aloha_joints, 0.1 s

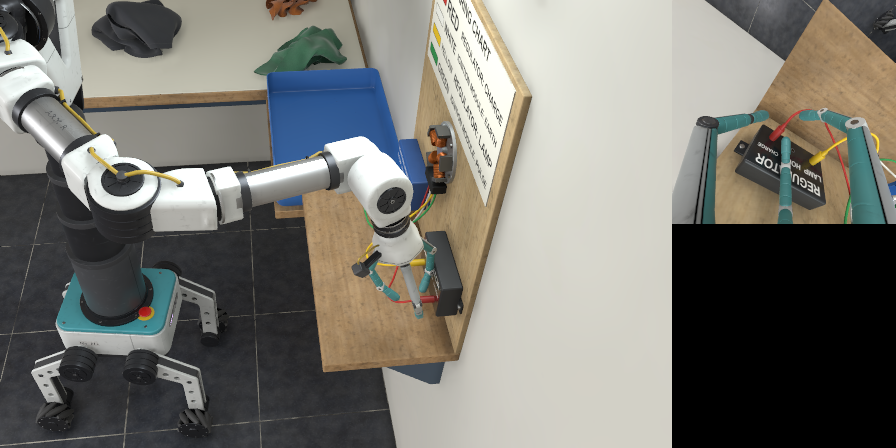R joints 75 47 -77 73 75 -73 -78, 743 -396 955, 27 4 -96, -23 97 -2, 48, tips 0 -33 199, 28 17 199, -21 16 198. Torso joints 427. Base. Camera 605 -1172 1944, 0 69 -72, 100 4 3
[1.315, 0.824, -1.350, 1.281, 1.302, -1.278, -1.354, 0.28, 0.000, -0.033, 0.199, 0.028, 0.017, 0.199, -0.021, 0.016, 0.198, 0.427, 0.000, 0.000, 0.000]

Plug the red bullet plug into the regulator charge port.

[1.328, 0.832, -1.344, 1.307, 1.303, -1.299, -1.334, 0.39, 0.000, -0.034, 0.199, 0.031, 0.017, 0.200, -0.049, 0.023, 0.200, 0.427, 0.000, 0.000, 0.000]
